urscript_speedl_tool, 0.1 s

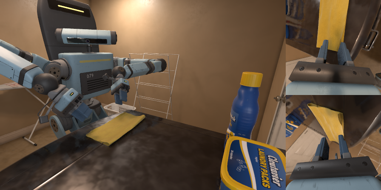R -217 250 546, 71 70 8, -66 62 42, 28. L -104 251 728, 16 67 -72, -67 61 42, 28. Camera 1369, 1 29 96, 100 -2 0

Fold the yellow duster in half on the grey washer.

speedl(in_tool([0.008, -0.018, 0.014, -0.20, 0.05, 0.05]), a=5) # right
rq_move(179) # right
speedl(in_tool([-0.007, -0.013, 0.010, -0.17, -0.10, -0.09]), a=5) # left
rq_move(179) # left
